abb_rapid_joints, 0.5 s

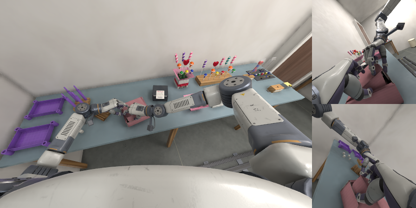R joints 76 15 -119 96 131 14 -54, 442 161 95, 12 49 -86, 21 84 50, 34, tips 14 13 124, 15 80 125, 6 44 74, -10 40 66, -21 40 59. L joints 5 38 -10 90 114 -61 -74, 486 203 95, 13 -63 -77, -41 67 -62, 32, tips 17 -15 124, 15 -79 126, 7 -44 75, -10 -40 66, -22 -39 59. Torso joints 767. Base. Head 0 54. Camera 121 0 668, 59 0 -81, 0 -100 0
T_ROB_R: MoveAbsJ [76.1,15.2,-119.4,95.7,130.7,13.9,-53.7], vmax, fine, tool0;
T_ROB_R: g_MoveTo 34.1;
T_ROB_R: Set_thumb [14.5,12.9,124.5];
T_ROB_R: Set_index [15.1,80.4,125.0];
T_ROB_R: Set_middle [6.3,43.7,74.5];
T_ROB_R: Set_ring [-9.6,39.7,66.4];
T_ROB_R: Set_little [-21.4,39.6,59.1];
T_ROB_L: MoveAbsJ [5.2,38.4,-10.5,89.7,113.7,-61.3,-73.6], vmax, fine, tool0;
T_ROB_L: g_MoveTo 31.7;
T_ROB_L: Set_thumb [16.7,-14.6,124.4];
T_ROB_L: Set_index [15.4,-79.0,125.9];
T_ROB_L: Set_middle [6.5,-43.6,74.5];
T_ROB_L: Set_ring [-9.6,-39.8,66.2];
T_ROB_L: Set_little [-21.6,-38.9,59.4];
Set_torso [766.5];
Set_base [0.0,0.0,0.0];
Set_head [0.1,54.1];

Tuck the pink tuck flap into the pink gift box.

T_ROB_R: MoveAbsJ [67.9,19.9,-110.1,94.5,119.9,3.9,-53.4], vmax, fine, tool0;
T_ROB_R: g_MoveTo 33.7;
T_ROB_R: Set_thumb [12.8,13.2,124.4];
T_ROB_R: Set_index [15.0,80.0,124.8];
T_ROB_R: Set_middle [6.3,43.9,74.4];
T_ROB_R: Set_little [-21.2,39.6,59.1];
T_ROB_L: MoveAbsJ [5.2,38.1,-10.5,89.1,113.7,-61.5,-74.2], vmax, fine, tool0;
T_ROB_L: g_MoveTo 40.7;
T_ROB_L: Set_thumb [13.8,-5.5,123.5];
T_ROB_L: Set_index [15.5,-78.2,126.2];
T_ROB_L: Set_middle [6.5,-43.6,74.6];
T_ROB_L: Set_ring [-9.7,-40.3,65.9];
T_ROB_L: Set_little [-21.2,-39.0,59.1];
Set_base [0.0,0.1,0.0];
Set_head [0.2,54.0];
